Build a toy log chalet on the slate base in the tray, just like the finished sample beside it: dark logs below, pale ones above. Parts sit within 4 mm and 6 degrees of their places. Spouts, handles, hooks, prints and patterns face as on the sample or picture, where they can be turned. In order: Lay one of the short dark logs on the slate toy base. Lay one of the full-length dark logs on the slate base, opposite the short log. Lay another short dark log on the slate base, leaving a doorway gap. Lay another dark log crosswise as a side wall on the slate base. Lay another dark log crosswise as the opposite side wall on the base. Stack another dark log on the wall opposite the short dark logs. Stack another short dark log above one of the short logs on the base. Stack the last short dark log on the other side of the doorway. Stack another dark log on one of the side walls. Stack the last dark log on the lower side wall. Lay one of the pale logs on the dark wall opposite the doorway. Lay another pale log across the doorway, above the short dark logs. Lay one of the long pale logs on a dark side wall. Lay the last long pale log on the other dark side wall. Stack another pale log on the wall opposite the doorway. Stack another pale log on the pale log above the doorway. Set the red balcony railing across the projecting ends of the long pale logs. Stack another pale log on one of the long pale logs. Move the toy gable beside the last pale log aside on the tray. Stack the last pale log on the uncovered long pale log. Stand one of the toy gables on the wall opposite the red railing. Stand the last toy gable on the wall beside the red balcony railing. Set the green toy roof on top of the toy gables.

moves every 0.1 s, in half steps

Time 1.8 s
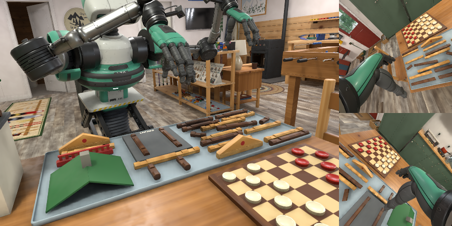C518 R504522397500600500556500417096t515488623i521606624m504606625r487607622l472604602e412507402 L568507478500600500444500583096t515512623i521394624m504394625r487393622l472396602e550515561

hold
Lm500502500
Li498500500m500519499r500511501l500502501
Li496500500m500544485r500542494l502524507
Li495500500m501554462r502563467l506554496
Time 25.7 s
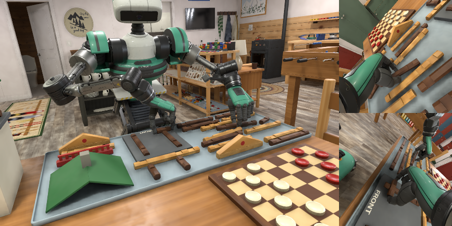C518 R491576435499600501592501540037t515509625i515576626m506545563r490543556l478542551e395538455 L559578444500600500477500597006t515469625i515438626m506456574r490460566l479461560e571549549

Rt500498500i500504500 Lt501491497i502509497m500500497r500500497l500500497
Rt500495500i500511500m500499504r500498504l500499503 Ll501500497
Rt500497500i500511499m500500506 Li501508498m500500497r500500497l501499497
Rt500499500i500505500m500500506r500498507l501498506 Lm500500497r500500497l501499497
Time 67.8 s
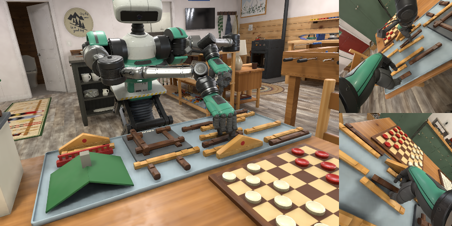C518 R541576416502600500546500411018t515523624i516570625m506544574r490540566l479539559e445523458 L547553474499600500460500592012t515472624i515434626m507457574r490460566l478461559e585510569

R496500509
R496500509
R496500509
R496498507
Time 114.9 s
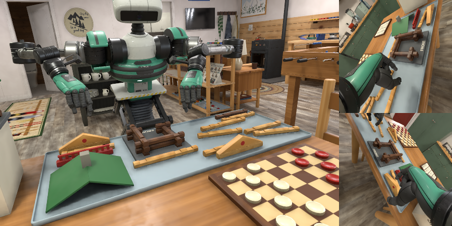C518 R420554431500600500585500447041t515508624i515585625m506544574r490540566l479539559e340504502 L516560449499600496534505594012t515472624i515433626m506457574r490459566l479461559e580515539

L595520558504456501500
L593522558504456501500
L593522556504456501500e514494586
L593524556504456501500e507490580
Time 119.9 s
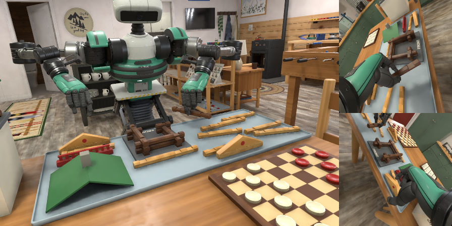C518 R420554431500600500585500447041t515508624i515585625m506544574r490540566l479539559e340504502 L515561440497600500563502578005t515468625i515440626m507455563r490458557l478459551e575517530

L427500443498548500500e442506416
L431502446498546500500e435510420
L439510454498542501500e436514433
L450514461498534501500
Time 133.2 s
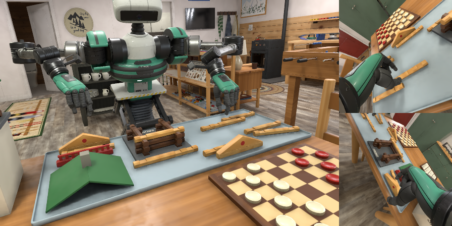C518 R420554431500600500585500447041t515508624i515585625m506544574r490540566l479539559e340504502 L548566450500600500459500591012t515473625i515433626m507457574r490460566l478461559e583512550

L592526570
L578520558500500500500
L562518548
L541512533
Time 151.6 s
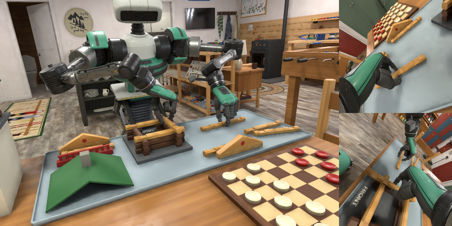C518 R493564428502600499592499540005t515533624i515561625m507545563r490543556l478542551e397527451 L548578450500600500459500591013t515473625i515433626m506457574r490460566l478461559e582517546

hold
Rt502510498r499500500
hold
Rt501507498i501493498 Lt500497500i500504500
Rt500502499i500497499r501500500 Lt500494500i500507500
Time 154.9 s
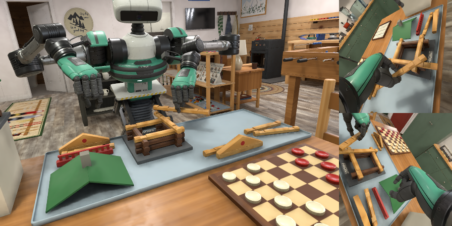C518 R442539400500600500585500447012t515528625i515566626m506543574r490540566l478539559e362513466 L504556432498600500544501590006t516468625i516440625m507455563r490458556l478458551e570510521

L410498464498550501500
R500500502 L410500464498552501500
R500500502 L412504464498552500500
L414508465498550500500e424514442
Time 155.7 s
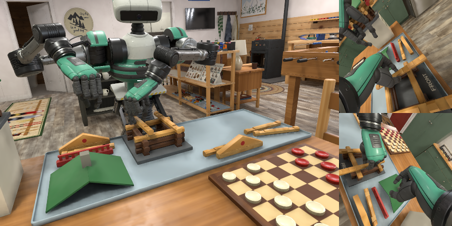C518 R442539400500600500585500447012t515528625i515566626m506543574r490540566l478539559e362512466 L470560419497600500590503543006t516468625i516440625m507455563r490458556l478458551e539517498

L481514493498510500500
hold
L500502500t500490497i501509498r500499500
hold
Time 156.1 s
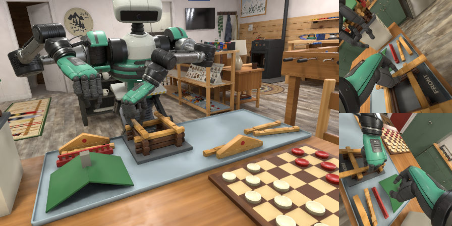C518 R442539400500600500585500447012t515528625i515566626m506543574r490540566l478539559e362513466 L469561418497600499591503541005t515468625i515439626m507455563r490457556l478458551e536518497

hold
L500498500
hold
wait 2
L500500500500502502500
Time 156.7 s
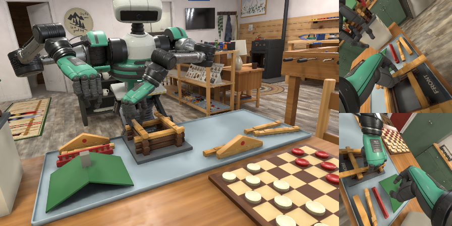C518 R442539400500600500585500447012t515528625i515566626m506543574r490540566l478539559e362513466 L469561418497600499591503541005t515467624i515439626m507455563r490457556l478458551e536518497

L498502500498502501500
L500506500
L500506502
L500506502
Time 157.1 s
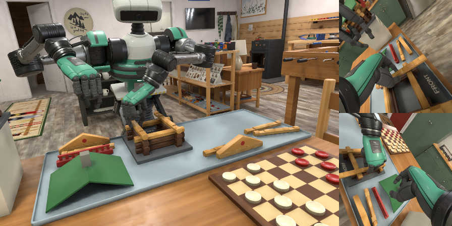C518 R442539400500600500585500447012t515528625i515566626m506543574r490540566l478539559e362513466 L468562418496600498591504541005t515467624i515439626m507455563r490457556l478458551e536519497

L500506500
hold
L500502500
hold
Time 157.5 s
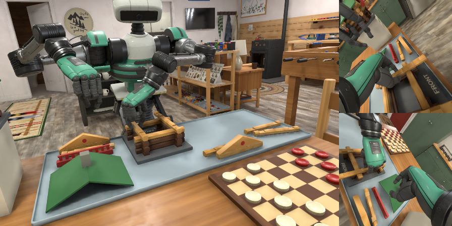C518 R442539400500600500585500447012t515528625i515566626m506543574r490540566l478539559e362513466 L468563418496600498591504541005t515467624i515439626m507455563r490457556l478458551e536519497

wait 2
Lt501495499i501506499
Lt499500500i500501500
Lt500501500i500499500
Lt500502500i500498500
Lt500502500
Lt500502500i499497500
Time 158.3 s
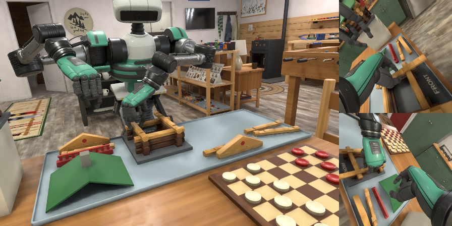C518 R442539400500600500585500447012t515528625i515566626m506543574r490540566l478539559e362513466 L468563418496600498591504541009t515470625i515437627m507455563r490457556l478458551e536519497

Lt500504500i499495499m500501504r500502503l500501503
L500500502t500502500i500497499r500503504
Lm500501508r500502506l501502506
Lr500500504
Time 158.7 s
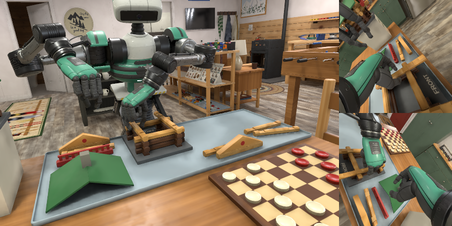C518 R442539400500600500585500447012t515528625i515566626m506543574r490540566l478539559e362513466 L468564418496600498591504541013t515473625i515433626m507457568r490460561l478460555e536519497

Li500501500m500500505r500500502l500500503
L500498500r500500502l500500502
L502490500m500500502r500500502
L504476501500498500500m499499502r500500502
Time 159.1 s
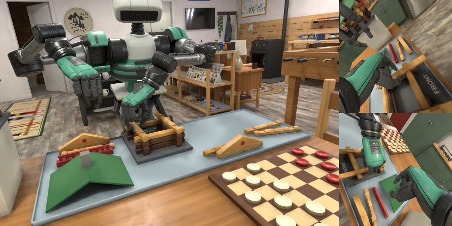C518 R442539400500600500585500447012t515528625i515566626m506543574r490540566l478539559e362513466 L468563418496600498591504541012t515473625i515433626m507457572r490460564l478460558e536519497

L522464503500490500500r500500502l501500501
L550456508500480500500
L577460513502470500500e571472530
L597472517502462500500e582474543
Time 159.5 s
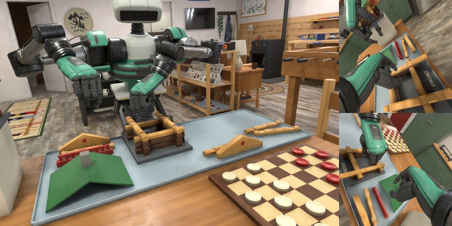C518 R442539400500600500585500447012t515528625i515566626m506543574r490540566l478539559e362513466 L478555419497600498585504553013t515473625i515434626m506456574r490460566l479461559e546515501

L608488520502458500500e584484553
L611498519502456500500e576490558
L611506519502456499500e566492557
L611512519502456499500e558494557
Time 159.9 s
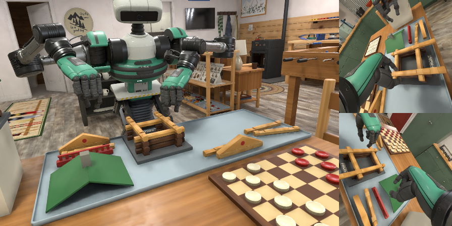C518 R442539400500600500585500447012t515528625i515566626m506543574r490540566l478539559e362513466 L502554423498600498563503577013t515473625i515434626m506456574r490460566l479461559e563512513

L611516519502456500500e551496560
L609518518502456500500e544498556
L609520518502456499500e538500555
L609524518502456499500e533502551
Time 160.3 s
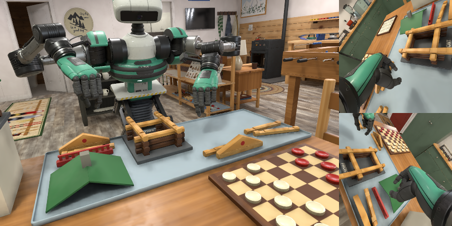C518 R442539400500600500585500447012t515528625i515566626m506543574r490540566l478539559e362513466 L523557427498600499538502592013t515473625i515434626m506456574r490460566l479461559e573512526

L609524518502456499500e529502550
L608524520500456498500e524502547
L608526520500456498500e520504544
L609526518500458500500e516504537
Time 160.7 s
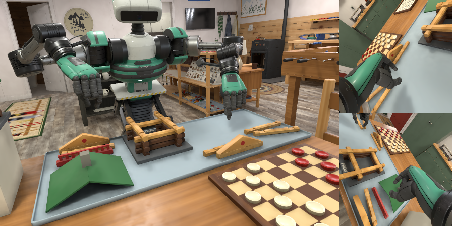C518 R442538400500600500585500447012t515528625i515566626m506543574r490540566l478539559e362513466 L547563431499600499506501600013t515473625i515434626m506456574r490460566l479461559e579512536

L607530518502458500500e511506530
L603528517500458498500
L591526516500462498500
L575524514500470498500
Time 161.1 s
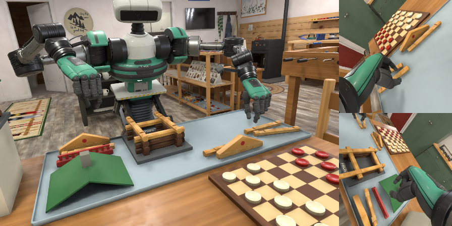C518 R442539400500600500585500447012t515528625i515566626m506543574r490540566l478539559e362512466 L571570435499600500471500596013t515473625i515434626m506456574r490460566l479461559e581514542

L556516507500478498500
L536510505500486498500
L518504502500492498500
hold
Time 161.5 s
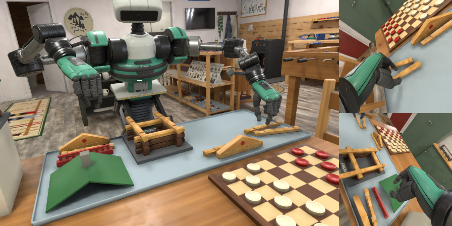C518 R442539400500600500585500447012t515528625i515566626m506543574r490540566l478539559e362512466 L581572436500600500460500592013t515473625i515434626m506456574r490460566l479461559e581515543

L500500502
hold
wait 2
L498504500
L498510501
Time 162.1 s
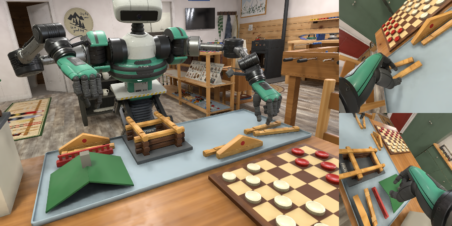C518 R442539400500600500585500447012t515528625i515566626m506543574r490540566l478539559e362512466 L580573436500600500460500592013t515473625i515434626m506456574r490460566l479461559e581515543

L498520501500500502500
L500526502
L500520500
L500510500
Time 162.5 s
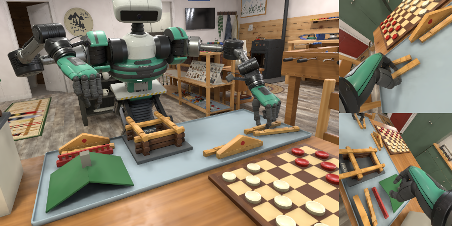C518 R442539400500600500585500447012t515528625i515566626m506543574r490540566l478539559e362512466 L580578437499600500460500592013t515473625i515434626m506456574r490460566l479461559e581517543

L500502500
hold
hold
Lt500494500i500506500
hold
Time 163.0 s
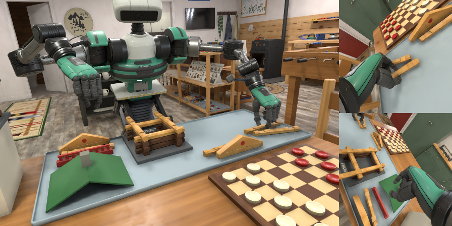C518 R442539400500600500585500447012t515528625i515566626m506543574r490540566l478539559e362512466 L580578437499600500460500592008t515470625i515436626m506456574r490460566l479461559e581517543

Lt500494500i500507500
Lt500498499i500503499
Lt501494498i501507498m500500499r500500499l500500499
Lt501490497i502510497m500500497r500500497l500500497
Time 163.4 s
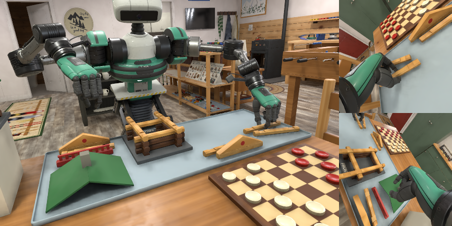C518 R442539400500600500585500447012t515528625i515566626m506543574r490540566l478539559e362512466 L580578437499600500460500592006t515468625i515439626m506456574r490460565l479461559e581517543

L494494499
L484482496t501490497m500500497r500500497l501500497e500488492
L460468488m500500497r500500497
L430458477m500500497l501499498
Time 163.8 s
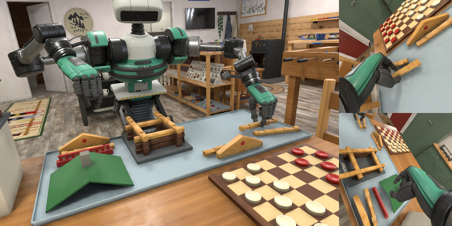C518 R442539400500600500585500447012t515528625i515566626m506543574r490540566l478539559e362513466 L574574435499600500460500592005t515468624i516439626m506456570r490460561l479460555e580515542

L401452468m500500497r500500497l500500498
L384450461498500500500e475482440
L376450459m500500497r500499497l500500498e467480432
L372456459e458482426
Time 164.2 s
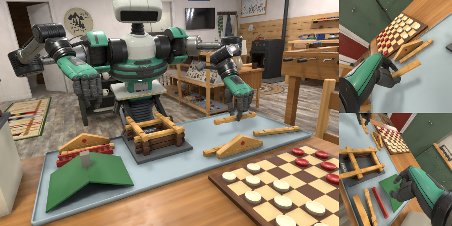C518 R442539400500600500585500447012t515528625i515566626m506543574r490540566l478539559e362513466 L553564427499600499460501592005t515468624i516439626m506456567r490460559l479460553e575512530

L372460459m500500497r500499498l500499498e449484422
L372464459e441486422
L370466458m500499497r500499499l500499499e431486421
L368470458498500500500e421486425
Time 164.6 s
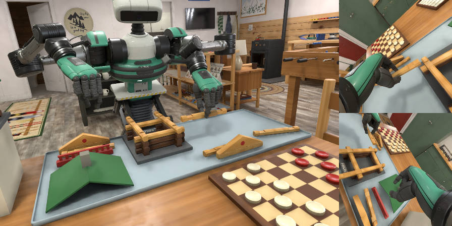C518 R442539400500600500585500447012t515528625i515566626m506543574r490540566l478539559e362513466 L521556417499600499460500592005t515468624i516439626m506455563r490458557l478459551e563509513

L368478458e412488429
L370486458r499499499e405492436
L383500463e406500446
L406512471498502500500e421506462
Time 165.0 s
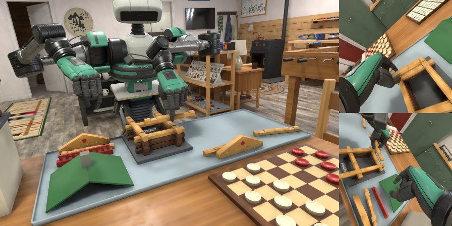C518 R442539400500600500585500447012t515528625i515566626m506543574r490540566l478539559e362513466 L495554409499600499460500592006t515467624i516439626m506454562r490458556l478459551e543507499

L437522480e446510478
L467526490
L488522497
hold
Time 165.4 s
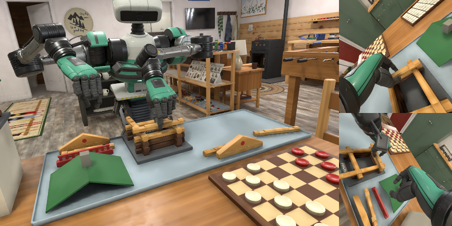C518 R442539400500600500585500447012t515528625i515566626m506543574r490540566l478539559e362513466 L488559407499600499460501592006t515467624i516439626m506454562r490458556l478459551e534509496

hold
hold
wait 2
L502500500500496500500
L502500500499492498500
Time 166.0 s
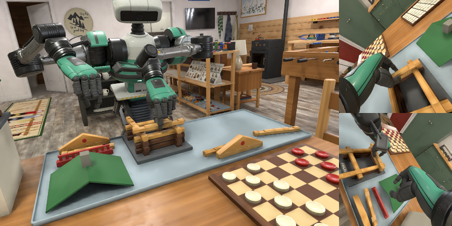C518 R442539400500600500585500447012t515528625i515566626m506543574r490540566l478539559e362513466 L488559407499600499459501591006t515467624i516439626m506455562r490458556l478459551e534510496

L500502500t502491498r500499500l500499500
L500504500500498500500
L500506500
L500506502
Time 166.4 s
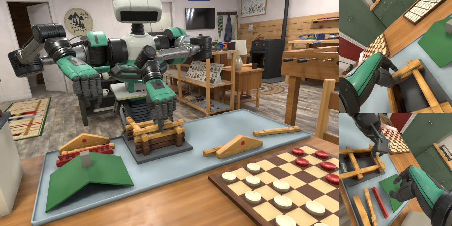C518 R442539400500600500585500447012t515528625i515566626m506543574r490540566l478539559e362513466 L488560407500600498457501590006t516468625i516439626m506455562r490457556l478458551e534510496

L500506502
L502506500
L500504500
hold
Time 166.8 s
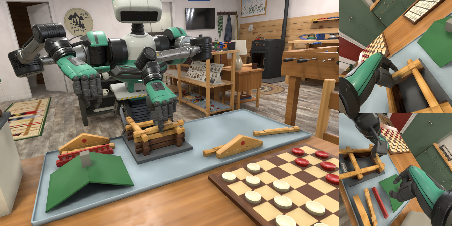C518 R442539400500600500585500447012t515528625i515566626m506543574r490540566l478539559e362513466 L488562407500600498457502590006t516468625i516439626m506455562r490457556l478458551e534511496

hold
L500504500
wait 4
L501500502
L501496502
L500494500
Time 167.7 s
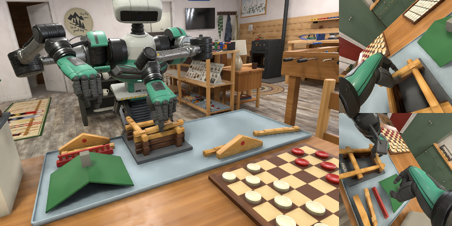C518 R442539400500600500585500447012t515528625i515566626m506543574r490540566l478539559e362513466 L489561407500600498457501590006t516468625i516439626m506455562r490457556l478458551e534511496

L500490500
hold
hold
hold
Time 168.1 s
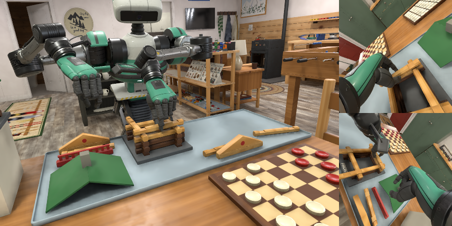C518 R442539400500600500585500447012t515528625i515566626m506543574r490540566l478539559e362513466 L489560407500600498457501590006t516468625i516439626m506455562r490457556l478458551e534510496

hold
hold
L500498500502504500500
L500500498501506502500
L500504498501504502500
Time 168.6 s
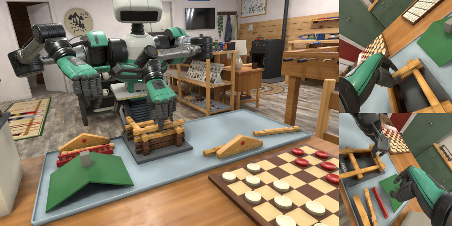C518 R442539400500600500585500447012t515528625i515566626m506543574r490540566l478539559e362513466 L489560406499600499459500591006t516468625i516439626m506455562r490457556l478458551e534510496

L500506500
L498506501
L500506502
hold
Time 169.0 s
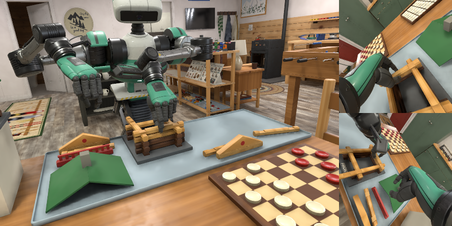C518 R442539400500600500585500447012t515528625i515566626m506543574r490540566l478539559e362513466 L488562407499600500460500592006t516468625i516439626m506455562r490457556l478458551e534511496

L500502500
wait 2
Lt501493498i501507498
Lt500498499i500502499
Lt500501500i500499500
Lt500501500i500499500
Lt500502500i500498500
Lt500502500i499498500
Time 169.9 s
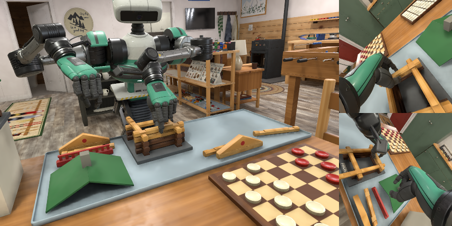C518 R442539400500600500585500447012t515528625i515566626m506543574r490540566l478539559e362513466 L488562406499600500460500592009t515470625i516437626m506455562r490457556l478458551e534511496

Lt500504500i499495500m500500502r500501501l500501501
Lt500503500i500496500m500503504r500500503l500500503
Li500498500m500501504r500501504l500501504
Lm500501507r500501503l501502506
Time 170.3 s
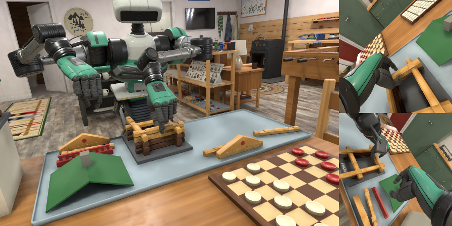C518 R442539400500600500585500447012t515528625i515566626m506543574r490540566l478539559e362513466 L488562406499600500460500592013t515473625i516433626m506457566r490457559l478458554e534511496

Lm500499505r500503504l501502504
L500496500m500500503r500502504l501500502
L502494500t500499500m500500502l500500501
L502484500m500500502r500500502l500500501
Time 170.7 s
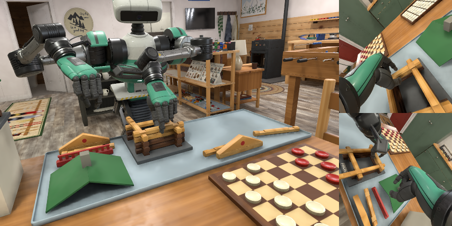C518 R442539400500600500585500447012t515528625i515566626m506543574r490540566l478539559e362513466 L488562406499600500460500592014t515473625i515433626m506456571r490460564l478460558e534511496

L509474504500502500500m500500502r500500502
L535466509500504500500m500500502
L567468514500506498500m500500502l501501501e556480522
L598482520500508500500e581486538
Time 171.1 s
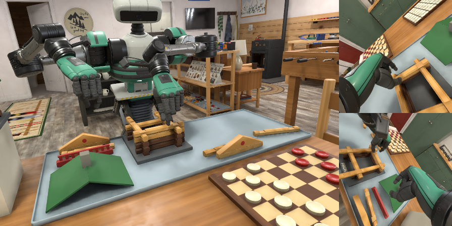C518 R442539400500600500585500447012t515528625i515566626m506543574r490540566l478539559e362513466 L496555408499600499462500593013t515472625i515433626m506457573r490460565l478460559e541508498

L618496525500510500500
L627508527502510500500
L627516527502510500500
L625522526502510500500e571510565
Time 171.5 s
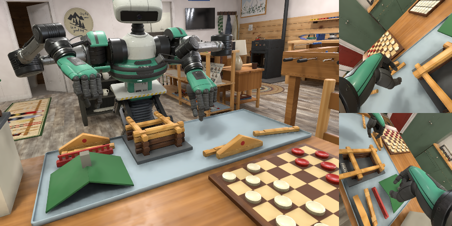C518 R442539400500600500585500447012t515528625i515566626m506543574r490540566l478539559e362513466 L522556413499600499469500595013t515472625i515433626m506457574r490460566l479461560e560510510

L625524526500510500500e561508562
L625526526500510500500e553512562
L623528526502510500500e544516558
L624528524500510500500e535514550
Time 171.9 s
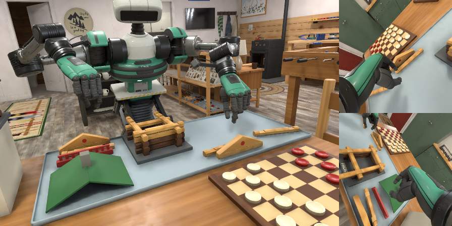C518 R442539400500600500585500447012t515528625i515566626m506543574r490540566l478539559e362513466 L549562419499600500477500597013t515472625i515433626m506457574r490460566l479461560e572512524

L624532524500510498500e529514548
L619532525500510498500e521514540
L612530523500510500500
L596524521500508500500
